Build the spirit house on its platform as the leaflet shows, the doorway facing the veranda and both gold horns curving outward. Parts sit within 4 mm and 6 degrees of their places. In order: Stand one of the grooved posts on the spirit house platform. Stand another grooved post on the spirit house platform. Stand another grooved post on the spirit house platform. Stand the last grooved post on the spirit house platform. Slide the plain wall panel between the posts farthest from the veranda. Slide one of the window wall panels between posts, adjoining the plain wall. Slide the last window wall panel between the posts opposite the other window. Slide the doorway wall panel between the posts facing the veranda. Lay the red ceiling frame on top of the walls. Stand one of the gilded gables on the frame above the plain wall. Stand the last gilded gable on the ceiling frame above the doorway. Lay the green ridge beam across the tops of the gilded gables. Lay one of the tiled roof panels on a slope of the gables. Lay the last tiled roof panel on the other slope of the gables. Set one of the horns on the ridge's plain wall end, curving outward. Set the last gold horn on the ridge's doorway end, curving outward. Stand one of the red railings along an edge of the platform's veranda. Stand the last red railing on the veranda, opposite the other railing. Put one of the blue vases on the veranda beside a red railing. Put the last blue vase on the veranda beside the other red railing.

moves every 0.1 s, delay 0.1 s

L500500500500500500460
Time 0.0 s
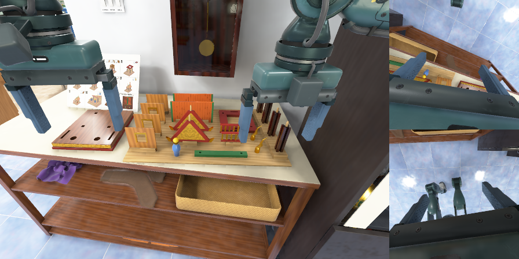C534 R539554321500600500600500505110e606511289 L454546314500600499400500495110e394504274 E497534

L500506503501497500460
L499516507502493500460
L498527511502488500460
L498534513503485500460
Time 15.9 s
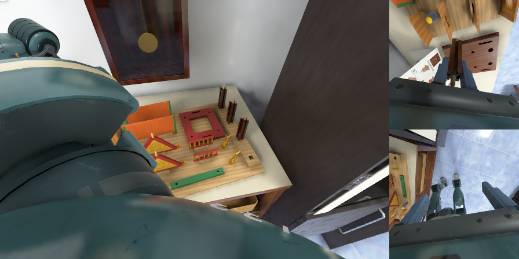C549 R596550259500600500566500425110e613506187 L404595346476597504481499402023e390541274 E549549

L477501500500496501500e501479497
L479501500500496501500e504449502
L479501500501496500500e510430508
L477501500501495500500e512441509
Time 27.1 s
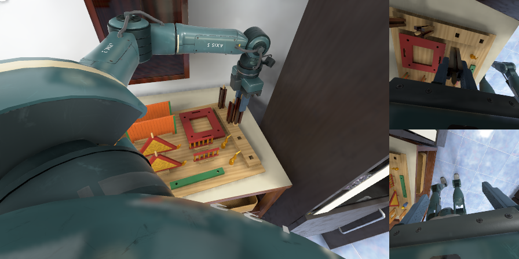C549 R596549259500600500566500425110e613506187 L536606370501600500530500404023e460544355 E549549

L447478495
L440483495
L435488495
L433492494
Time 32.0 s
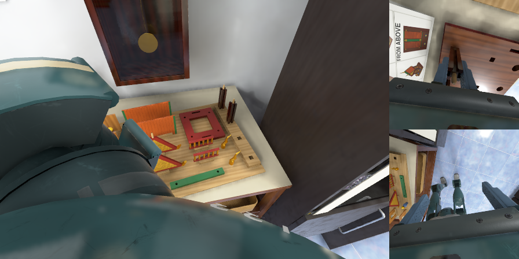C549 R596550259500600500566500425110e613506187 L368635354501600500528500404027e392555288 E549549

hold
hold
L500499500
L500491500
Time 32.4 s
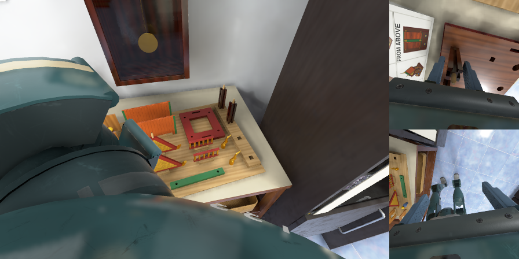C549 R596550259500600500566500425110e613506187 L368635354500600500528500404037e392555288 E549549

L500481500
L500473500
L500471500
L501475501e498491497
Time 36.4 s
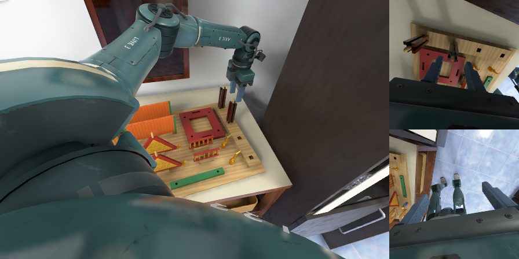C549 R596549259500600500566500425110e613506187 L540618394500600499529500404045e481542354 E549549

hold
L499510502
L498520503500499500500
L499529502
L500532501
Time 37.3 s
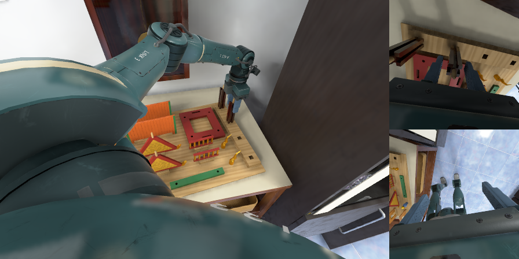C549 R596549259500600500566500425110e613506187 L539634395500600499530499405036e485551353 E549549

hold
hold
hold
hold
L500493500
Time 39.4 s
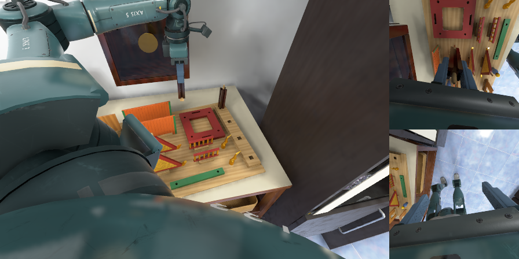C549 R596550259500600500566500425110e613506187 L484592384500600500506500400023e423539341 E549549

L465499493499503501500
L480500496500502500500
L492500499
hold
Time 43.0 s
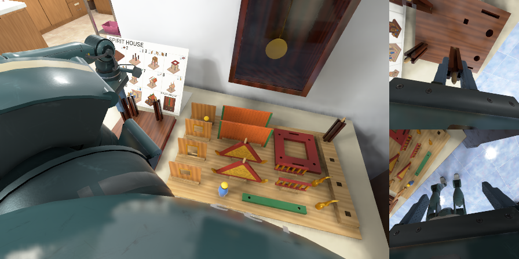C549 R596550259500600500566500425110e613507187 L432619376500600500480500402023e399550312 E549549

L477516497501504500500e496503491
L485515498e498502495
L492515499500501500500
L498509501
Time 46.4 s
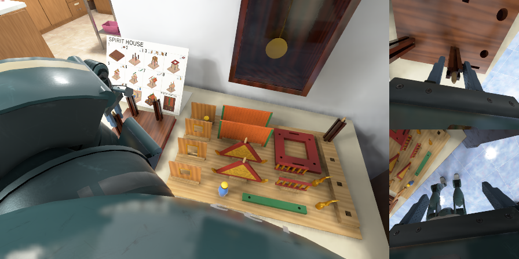C549 R596549259500600500566500425110e613506187 L426632375501600499475499403037e399551311 E549549

L500472500
L500473500
L501478500500499500508e498500495
L506483500500496500500e500502499
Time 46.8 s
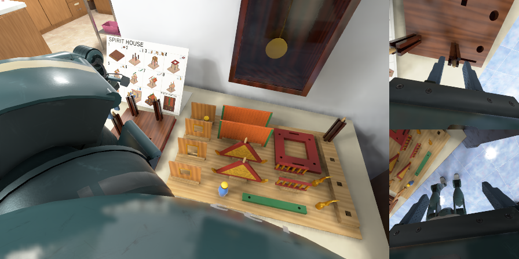C549 R596550259500600500566500425110e613506187 L426621375500600499476499403043e397550309 E549549

L513487501500493500500
L522490502500489500500
L530490503500485500500
L534492503500483500500
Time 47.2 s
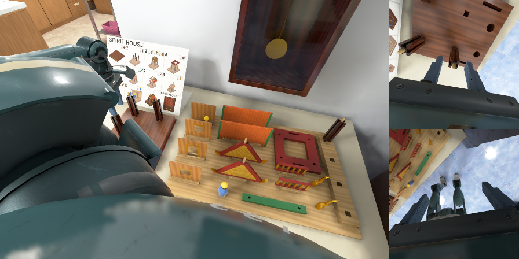C549 R596550259500600500566500425110e613506187 L434617376500600500491500400045e399549312 E549549

L534494503500484500500
L525497502500489499500e507502512
L511499501500495499500e503502505
L502500500e500501500
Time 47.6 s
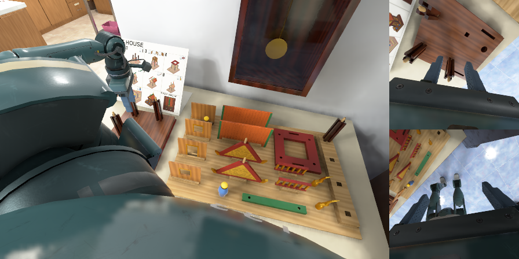C549 R596550259500600500566500424110e613506187 L444615377501600500507500400045e401549317 E549549

L500500499500500500500
hold
hold
B501499495
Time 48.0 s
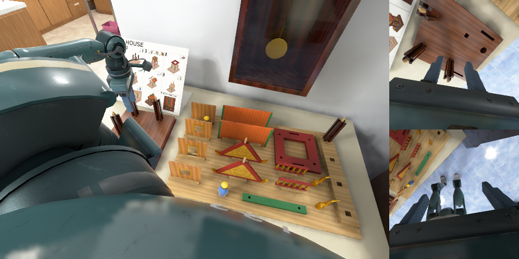C549 R596550259500600500566500425110e613506187 L444615377501600500507500400045e401549317 E549549

B504496483
B508491466
B511487450
B513484438
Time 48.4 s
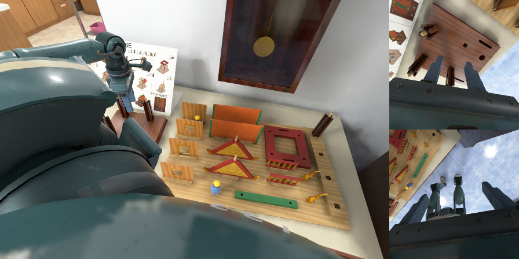C549 R596550259500600500566500425110e614506186 L445615377501600500507500400045e402549317 E549549

B514483431
B515482429
B514483432
B512484440
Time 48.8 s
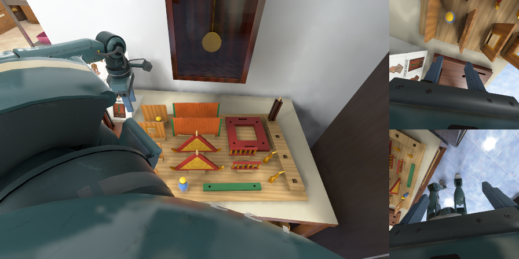C549 R596550259500600500566500425110e613506186 L444615377501600500507500400045e401549317 E549549

L499500500 B510488451
B507492467
B504496483
B503498490
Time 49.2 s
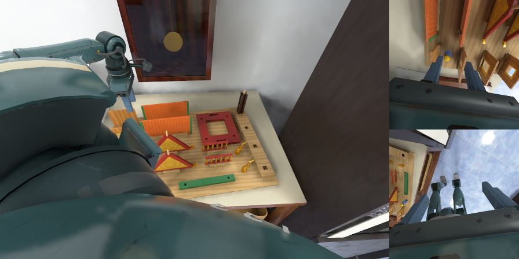C549 R596550259500600500566500425110e613506186 L444615377500600500507500400045e401549317 E549549

B505498481
B510495464
B516492447
B519489436
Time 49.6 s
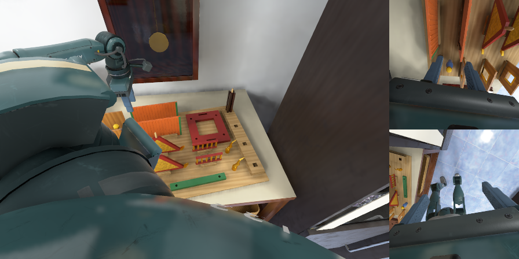C549 R597549259500600500566500424110e614506187 L444615377501600500507500400045e402549317 E549549

B521489430
B521489430
B520490434
B517490442
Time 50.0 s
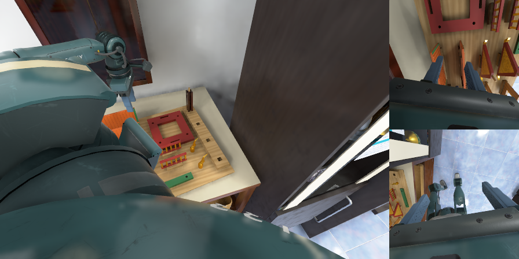C549 R596550259500600500566500425110e613506186 L444615377501600500507500400045e401549317 E549549

B513493454
B508495470
B503498487
hold
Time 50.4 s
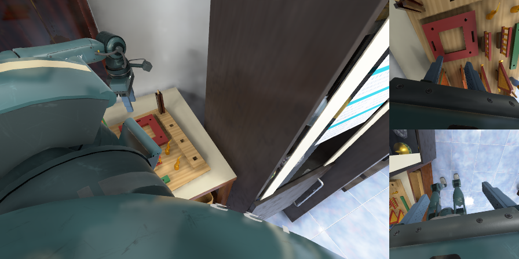C549 R596550259500600500566500425110e613506187 L444615377500600500507500400045e401549317 E549549

hold
hold
hold
hold
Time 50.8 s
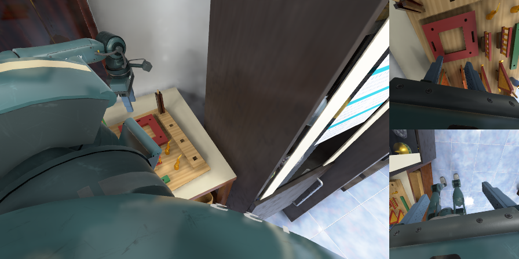C549 R596550259500600500566500425110e613506187 L444615377501600500507500400045e401549317 E549549

hold
hold
L506500511500496500500
L512500522500491500500
L518500533500486500500
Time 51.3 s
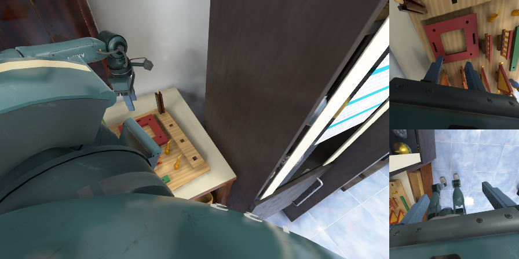C549 R596550259500600500566500425110e613506187 L447615381501600500513500401045e404547321 E549549

L520500538500484500500
L522499540501483500500
L522500540501483501500
L520500536501485500500
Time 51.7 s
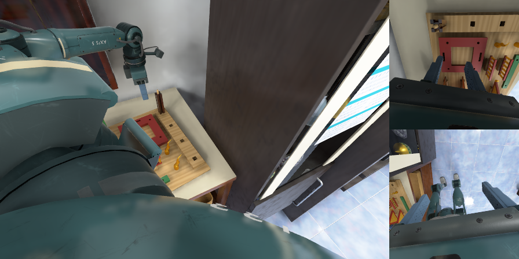C549 R596550259500600500566500425110e613506187 L455615397500600500537500407045e417542336 E549549

L518500531500487500500
L513499525500490500500
L511500520501492500500
L506506511501495500500
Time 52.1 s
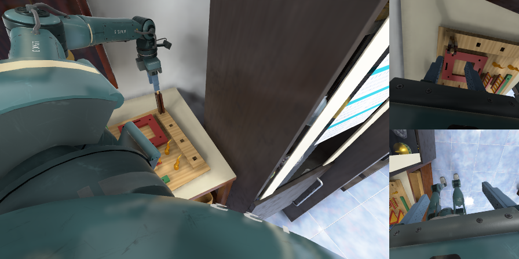C549 R596550259500600500566500425110e613506187 L461615408500600500551500414045e428540345 E549549

L503510505
L500508501
hold
hold
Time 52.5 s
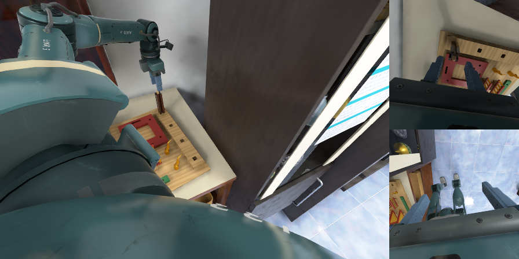C549 R596550259500600500566500425110e613506187 L462618410500600500552500415045e431540346 E549549

hold
L500507500
L500515500499500500500
L500522500
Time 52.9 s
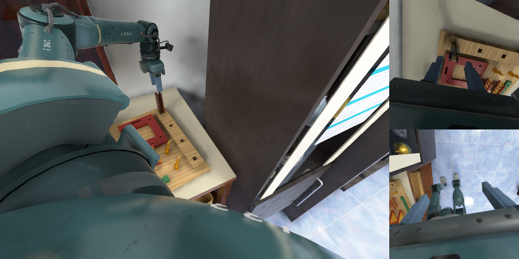C549 R596550259500600500566500425110e613506187 L462621410500600500552500415045e432541346 E549549

L500525500
L500526500
L500524500
L501520500
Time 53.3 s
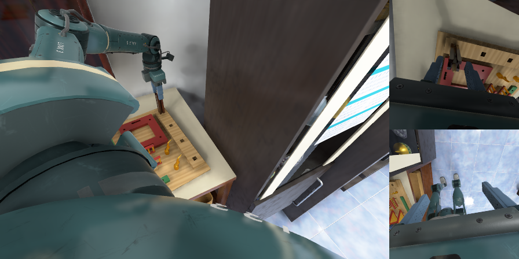C549 R596550259500600500566500425110e613506187 L462631410500600499552499415045e436543348 E549549

L501515500500500500460
L501509500500500500460
L500503500500500500460
L499501500500500500466
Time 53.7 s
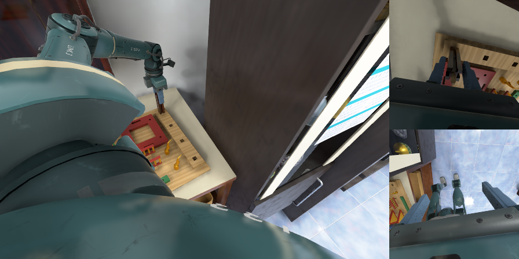C549 R596550259500600500566500425110e613506187 L462635410500600499552499415025e438545349 E549549

L500500500
hold
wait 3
L500494500
L500486500
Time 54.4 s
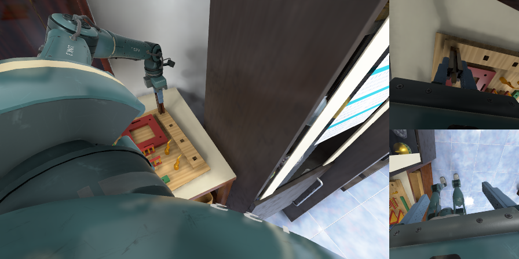C549 R596550259500600500566500425110e613506187 L462635410500600499552499415023e437544349 E549549

L499479498
L500475496500501499500
L501474490500503500500
L502473482500505500500
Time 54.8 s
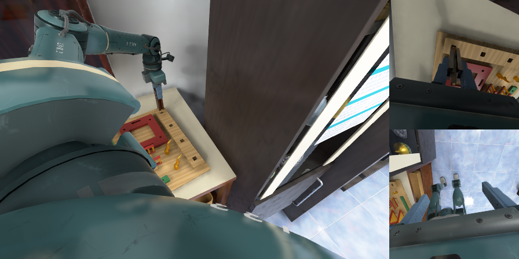C549 R596550259500600500566500425110e613506187 L462626409500600499551499414023e431542346 E549549

L503471472500506500500
L504469465500507500500
L506468458500508500500
L506467453499509500500
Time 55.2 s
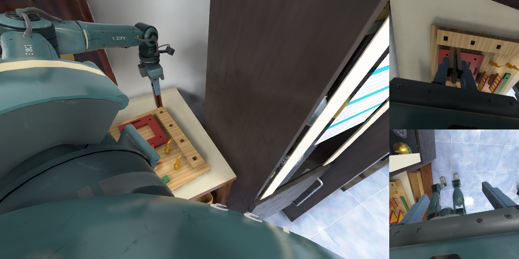C549 R596550259500600500566500425110e613506187 L464614396500600500543500410023e418542337 E549549

L506467451499509500500
L506468453499509500500e480510478
L506471457499508500500e485512482
L506475461499507500500e489508486
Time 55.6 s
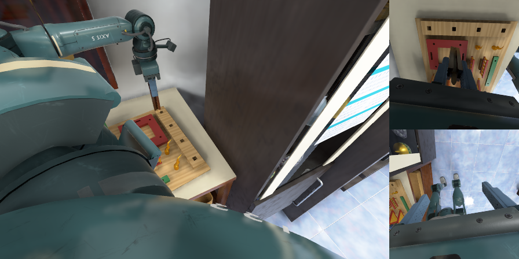C549 R596550259500600500566500425110e613506187 L466600377500600501531501405023e408546328 E549549

L505479466499506500500e493504490
L504483473499505500500
L502490484
hold
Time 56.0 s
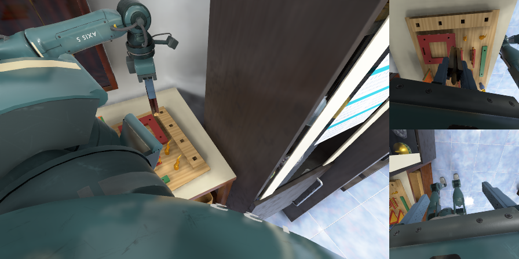C549 R596550259500600500566500425110e613506187 L468592364500600501523501403023e406547324 E549549

L500500499
hold
B499500501
B491503508
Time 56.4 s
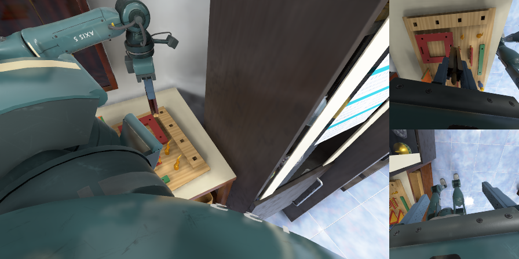C549 R596550259500600500566500425110e613506187 L468592363500600500523500403023e406547324 E549549

B477508521
B462513535
B452515543
B450516545
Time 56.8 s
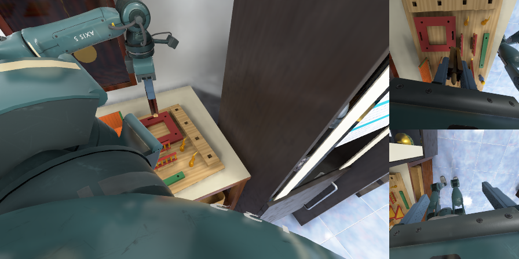C549 R596550259500600500566500425110e614506186 L468592363500600500523500403023e406547323 E549549

B455514540
B468510529
B484505515
B491504509
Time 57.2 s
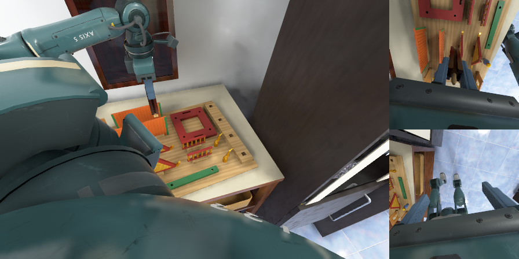C548 R597549259500600500566500424110e614506187 L468592364501600500523500403023e407547324 E549549

B483509517
B468517530
B457523541
B453525544
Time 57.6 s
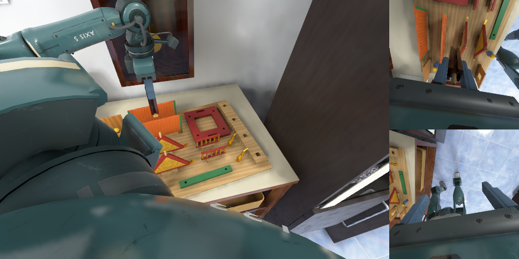C549 R596550259500600500566500425110e614507187 L468592363500600500523500403023e406547324 E549549

B456523541
B466517532
B482509518
B492505509
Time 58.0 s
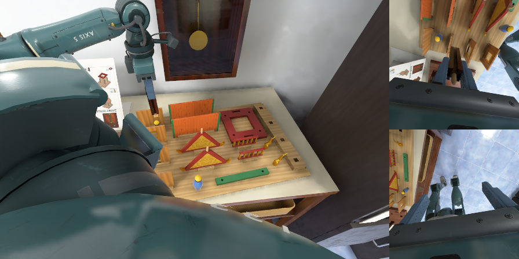C548 R597549259500600500566500424110e615506187 L468592364501600500523500403023e407547324 E549549

B490508511
B480516522
B470524533
B464529539
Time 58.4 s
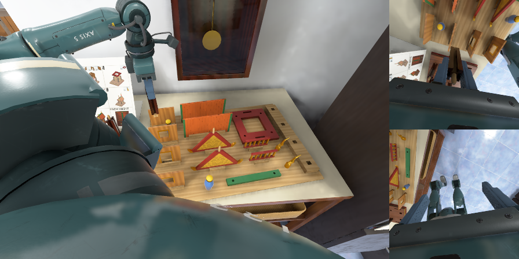C549 R596550259500600500566500425110e613507187 L468592364500600500523500403023e405547324 E549549

B462529540
B466526536
B474520528
B486512516
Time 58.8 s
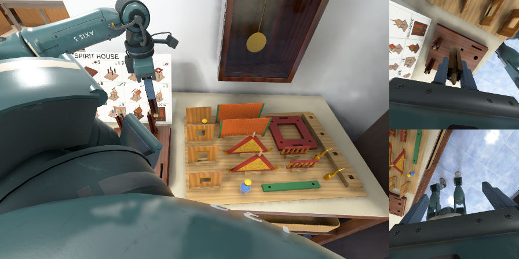C549 R597549259500600500566500424110e614506187 L468592364501600500523500403023e406547324 E549549

hold
hold
hold
hold
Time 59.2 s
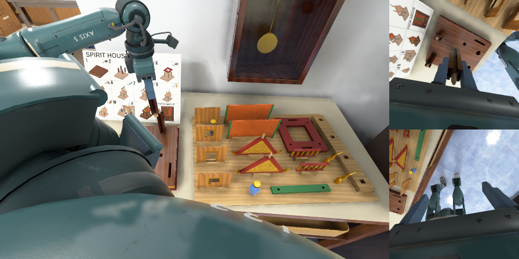C549 R596550259500600500566500425110e613506187 L468592364500600500523500403023e405547324 E549549

hold
hold
hold
hold
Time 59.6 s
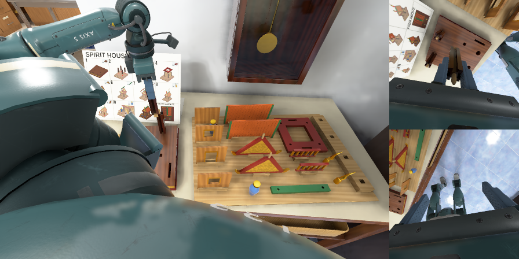C549 R596550259500600500566500425110e613506187 L468592364500600500523500403023e406547324 E549549

hold
L500511494500502500500
L501523487500505500500
L501534481500507500500
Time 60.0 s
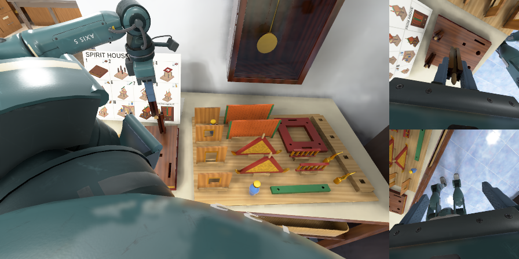C549 R596550259500600500566500425110e613506187 L468596361500600500520500402023e405547322 E549549

L501539479500508500500
L501543478500508500500e495501492
L501544479500508500500e498501496
L501540483500508500500
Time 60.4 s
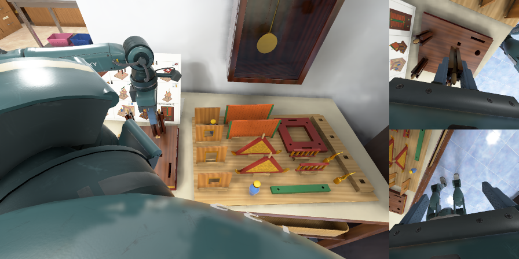C549 R596550259500600500566500425110e613506187 L469614352500600500509500400023e403547319 E549549

L501535487500507500500
L500528493500504500500
L500521498
L500512500
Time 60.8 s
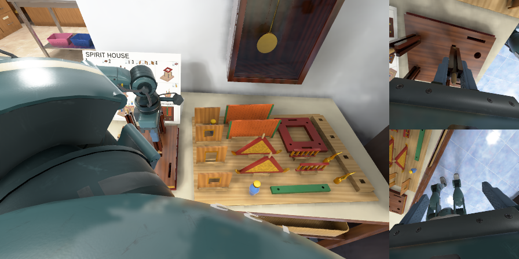C549 R596550259500600500566500425110e613506187 L469626349500600500502500400023e404546322 E549549

hold
hold
hold
L499501500500501500500
L499503501
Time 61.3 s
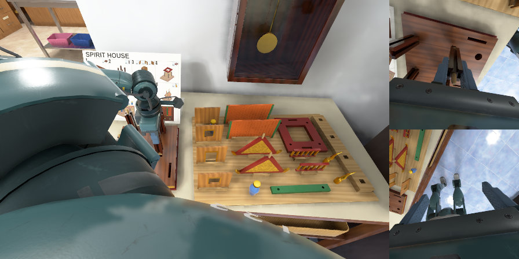C549 R596550259500600500566500425110e613506187 L469627349500600500502500400023e404545322 E549549

L498505502499501501500
L499505501
L500506500
L500506500
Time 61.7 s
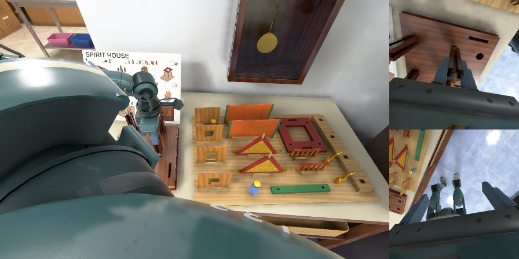C549 R596550259500600500566500425110e613506187 L468629349499600499501499400023e405545323 E549549

L500506500e502495504
L500506500e503494505
L500506500
L500506500
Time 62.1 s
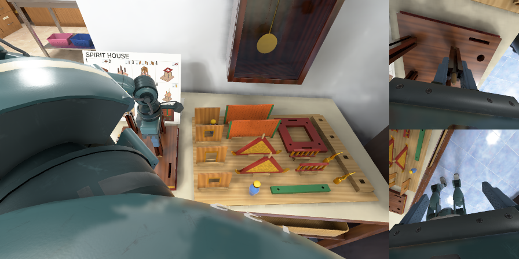C549 R596550259500600500566500425110e613506187 L468632349500600499501499400023e407544325 E549549

L500505500
L500506500
L500506500
hold
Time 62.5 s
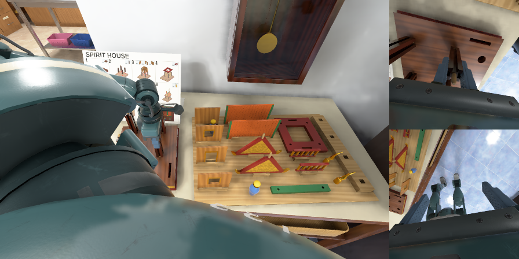C549 R596550259500600500566500425110e613506187 L469635349499600499501499400023e408543327 E549549

hold
L500501500500500500514
hold
hold
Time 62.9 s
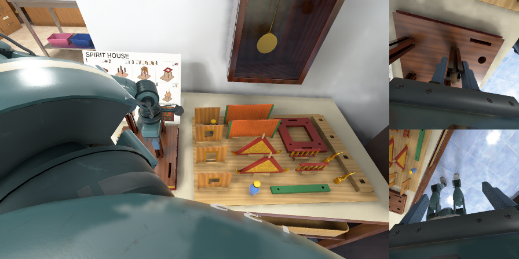C549 R596550259500600500566500425110e613507187 L469635349499600499501499400037e408543327 E549549

hold
L500499500
L500491500
L500481500
L500472500
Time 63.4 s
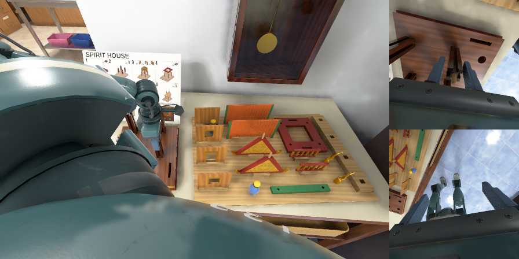C549 R596550259500600500566500425110e613506186 L469632349499600499501499400037e406543325 E549549

L500468500500500500491
L502468501
L504472503
L509477508
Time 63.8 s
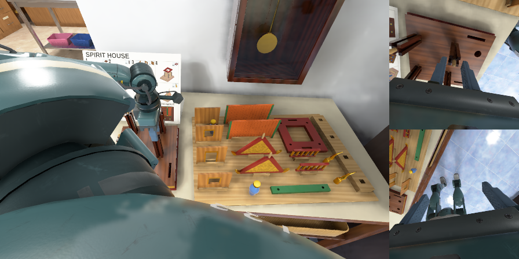C549 R596550259500600500566500425110e613506187 L469620349499600499501499400028e404543321 E549549

L515481514500500500500
L523484523
L530486529
L537489536500499500500
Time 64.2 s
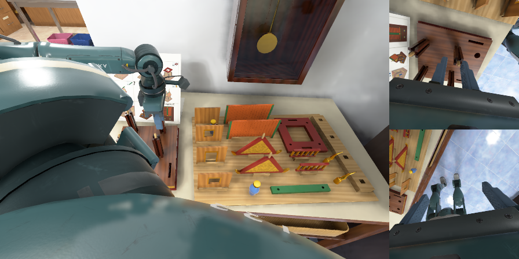C549 R596550259500600500566500425110e613506187 L476612357499600499501499400028e411542330 E549549

L542493540
L544500543501499499500
L544506543
Re500500499 L543512542e551495528
